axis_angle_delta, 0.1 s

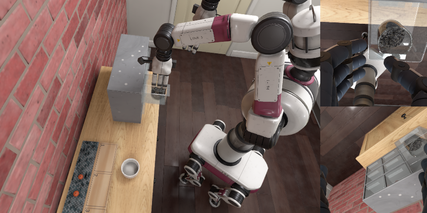R 458 49 501, 0 0 -100, 0 100 0, 126, tips 0 -75 145, 23 74 147, 0 74 147, -23 74 147. L 503 245 365, -1 1 -100, 51 -86 -2, 24, tips 0 24 145, 23 -18 147, 0 -18 147, -23 -18 147. Camera 217 742 1040, 26 -49 -84, -80 -59 9

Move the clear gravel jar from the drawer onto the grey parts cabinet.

right position: 0.0 0.0 0.0
left position: 0.5 -1.4 -1.0; rotation: -0.15 -0.40 0.90 1.7; gripper: 1.9; thumb: 0.0 -0.6 -0.2; index: 0.0 0.3 -0.1; middle: 0.0 0.3 -0.1; ring: 0.0 0.3 -0.1
